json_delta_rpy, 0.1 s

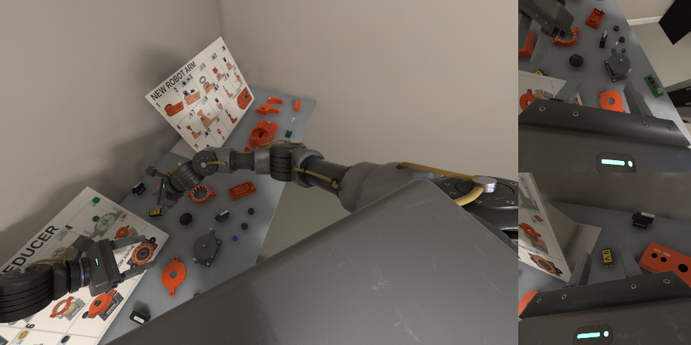R 553 171 99, 24 74 -63, 95 -31 0, 50. L 360 199 160, 16 -75 -64, -98 -21 0, 74. Base. Camera 115 -31 714, 51 -25 -82, -44 -90 0

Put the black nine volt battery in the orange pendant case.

{"right": {"position": {"x": 0.6, "y": 3.4, "z": -3.8}, "grip": 0.41}}
